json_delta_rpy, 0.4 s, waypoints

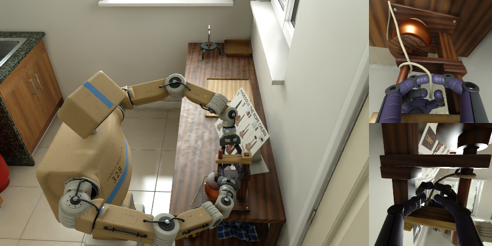R 567 90 241, 21 97 -9, -98 21 0, 13, tips 0 -15 146, 0 14 146. L 566 109 212, 10 -52 -85, 98 20 0, 1, tips 0 9 130, 0 -8 132. Base. Camera 435 -825 1273, -6 75 -65, 100 6 -3

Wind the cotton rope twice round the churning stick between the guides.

{"right": {"position": {"x": 0.9, "y": 4.4, "z": -0.9}, "rotation": {"roll": 0.0, "pitch": 0.1, "yaw": -0.1}, "grip": 0.02, "thumb": {"thumb_x": 0.0, "thumb_y": 6.2, "thumb_z": 0.1}, "index": {"index_x": 0.0, "index_y": -5.6, "index_z": 0.1}}, "left": {"position": {"x": 0.1, "y": -0.2, "z": 0.0}, "rotation": {"roll": 0.3, "pitch": -0.2, "yaw": 0.0}, "thumb": {"thumb_x": 0.0, "thumb_y": -4.1, "thumb_z": -2.1}, "index": {"index_x": 0.0, "index_y": 6.6, "index_z": -3.6}}}
